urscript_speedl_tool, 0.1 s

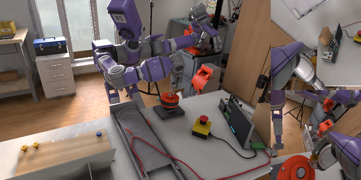R 220 538 956, 1 100 0, 36 0 93, 19, tips 15 30 125, 24 65 125, 6 64 125, -10 43 55. L 427 353 1104, 0 100 0, -69 0 72, 96, tips 15 12 123, 21 -106 124, 4 -106 125, -13 -107 122. Base. Camera 688, -1 50 87, 100 1 0

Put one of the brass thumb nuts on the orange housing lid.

speedl(in_tool([0.001, 0.000, 0.020, -0.23, 0.02, 0.00]), a=5) # right
rq_move(243) # right
set_thumb([0.000, 0.000, 0.000]) # right
set_index([0.000, 0.000, 0.000]) # right
set_middle([0.000, 0.000, 0.000]) # right
set_ring([0.000, 0.000, 0.000]) # right
speedl(in_tool([0.000, 0.000, 0.000, 0.00, 0.00, 0.00]), a=5) # left
rq_move(0) # left
set_thumb([0.000, 0.000, 0.000]) # left
set_index([0.000, 0.000, 0.000]) # left
set_middle([0.000, 0.000, 0.000]) # left
set_ring([0.000, 0.000, 0.000]) # left
set_base([0.000, 0.000, 0.00])
